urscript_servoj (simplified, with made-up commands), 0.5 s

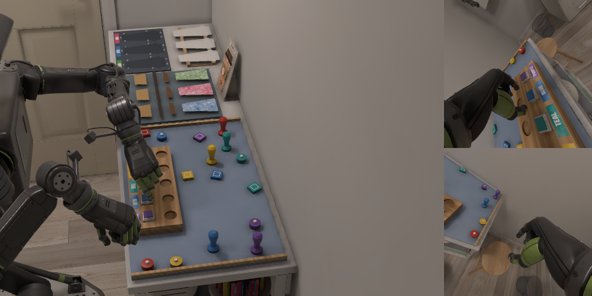R joints 105 99 -70 135 -93 89 -137, 326 -379 1030, 1 0 -100, 99 -13 1, 27, tips 15 18 125, 15 76 126, 7 44 74, -10 40 66, -22 39 60. L joints 71 23 -73 116 60 -68 -1, 406 -59 885, 30 1 -95, -9 100 -1, 26, tips 14 -19 124, 14 -75 125, 7 -43 73, -10 -40 63, -21 -39 58. Torso joints 334. Base. Camera 368 -1354 2046, 14 77 -62, 98 -17 1
right: servoj([1.8305, 1.7228, -1.2207, 2.3509, -1.6221, 1.5502, -2.3966])
right: rq_move(184)
right: set_thumb([0.015, 0.018, 0.125])
right: set_index([0.015, 0.076, 0.126])
right: set_middle([0.007, 0.044, 0.074])
right: set_ring([-0.010, 0.040, 0.066])
right: set_little([-0.022, 0.039, 0.060])
left: servoj([1.2305, 0.4084, -1.2666, 2.0310, 1.0486, -1.1942, -0.0233])
left: rq_move(187)
left: set_thumb([0.014, -0.019, 0.124])
left: set_index([0.014, -0.075, 0.125])
left: set_middle([0.007, -0.043, 0.073])
left: set_ring([-0.010, -0.040, 0.063])
left: set_little([-0.021, -0.039, 0.058])
set_torso([0.334])
set_base([0.000, 0.000, 0.0000])

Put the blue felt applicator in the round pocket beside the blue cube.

right: servoj([1.8296, 1.7258, -1.2220, 2.3492, -1.6223, 1.5480, -2.4005])
right: rq_move(185)
right: set_ring([-0.010, 0.040, 0.065])
right: set_little([-0.021, 0.039, 0.060])
left: servoj([1.1573, 0.7585, -1.1448, 2.0673, 1.2747, -1.1371, -0.1493])
left: set_thumb([0.015, -0.019, 0.124])
left: set_middle([0.007, -0.043, 0.074])
left: set_ring([-0.010, -0.040, 0.066])
left: set_little([-0.021, -0.039, 0.059])
